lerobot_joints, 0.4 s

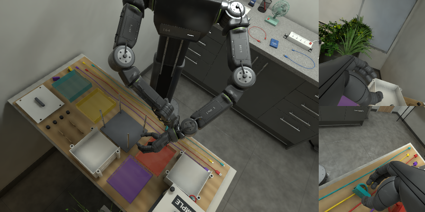R joints 71 7 -115 70 94 -39 -22, 449 51 61, -11 -24 -96, 9 96 -25, 22, tips 12 22 105, 20 56 105, 5 57 105, -9 34 55, -18 33 50. L joints 73 18 -100 62 -6 13 158, 634 -76 261, -16 -89 -42, -98 18 0, 28, tips 13 -19 104, 20 -59 105, 5 -60 105, -9 -34 55, -18 -33 50. Torso joints 944. Base. Camera 912 -64 1010, -52 4 -85, -15 98 14
{"right_j1.pos": 70.9, "right_j2.pos": 7.3, "right_j3.pos": -114.7, "right_j4.pos": 70.2, "right_j5.pos": 93.8, "right_j6.pos": -38.9, "right_j7.pos": -21.8, "right_grip.pos": 28, "right_thumb_x.pos": 12.2, "right_thumb_y.pos": 21.6, "right_thumb_z.pos": 104.5, "right_index_x.pos": 19.6, "right_index_y.pos": 56.3, "right_index_z.pos": 105.0, "right_middle_x.pos": 5.3, "right_middle_y.pos": 56.7, "right_middle_z.pos": 105.3, "right_ring_x.pos": -8.6, "right_ring_y.pos": 34.3, "right_ring_z.pos": 54.8, "right_little_x.pos": -18.1, "right_little_y.pos": 32.7, "right_little_z.pos": 50.0, "left_j1.pos": 73.1, "left_j2.pos": 18.2, "left_j3.pos": -99.7, "left_j4.pos": 61.8, "left_j5.pos": -6.5, "left_j6.pos": 13.4, "left_j7.pos": 158.1, "left_grip.pos": 35, "left_thumb_x.pos": 12.8, "left_thumb_y.pos": -18.9, "left_thumb_z.pos": 104.1, "left_index_x.pos": 19.7, "left_index_y.pos": -59.2, "left_index_z.pos": 104.9, "left_middle_x.pos": 5.2, "left_middle_y.pos": -59.8, "left_middle_z.pos": 105.2, "left_ring_x.pos": -8.6, "left_ring_y.pos": -34.0, "left_ring_z.pos": 55.3, "left_little_x.pos": -18.2, "left_little_y.pos": -33.2, "left_little_z.pos": 49.8, "t1.pos": 944.3, "forward.pos": 0.0, "left.pos": 0.0, "turn_left.pos": 0.0}

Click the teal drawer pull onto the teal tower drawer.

{"right_j1.pos": 66.1, "right_j2.pos": 6.1, "right_j3.pos": -112.8, "right_j4.pos": 63.5, "right_j5.pos": 96.3, "right_j6.pos": -39.1, "right_j7.pos": -28.8, "right_grip.pos": 28, "right_thumb_x.pos": 12.5, "right_thumb_y.pos": 22.1, "right_thumb_z.pos": 103.8, "right_index_x.pos": 19.3, "right_index_y.pos": 56.1, "right_index_z.pos": 105.4, "right_middle_x.pos": 4.6, "right_middle_y.pos": 56.2, "right_middle_z.pos": 105.4, "right_ring_x.pos": -8.7, "right_ring_y.pos": 34.4, "right_ring_z.pos": 54.5, "right_little_x.pos": -17.7, "right_little_y.pos": 32.7, "right_little_z.pos": 49.9, "left_j1.pos": 73.1, "left_j2.pos": 18.2, "left_j3.pos": -99.7, "left_j4.pos": 61.8, "left_j5.pos": -6.5, "left_j6.pos": 13.4, "left_j7.pos": 158.1, "left_grip.pos": 35, "left_thumb_x.pos": 12.9, "left_thumb_y.pos": -18.7, "left_thumb_z.pos": 104.1, "left_index_x.pos": 20.0, "left_index_y.pos": -59.9, "left_index_z.pos": 105.4, "left_middle_x.pos": 5.2, "left_middle_y.pos": -60.7, "left_middle_z.pos": 105.2, "left_ring_x.pos": -8.7, "left_ring_y.pos": -34.0, "left_ring_z.pos": 54.9, "left_little_x.pos": -17.6, "left_little_y.pos": -33.4, "left_little_z.pos": 49.2, "t1.pos": 944.4, "forward.pos": 0.0, "left.pos": 0.0, "turn_left.pos": 0.0}
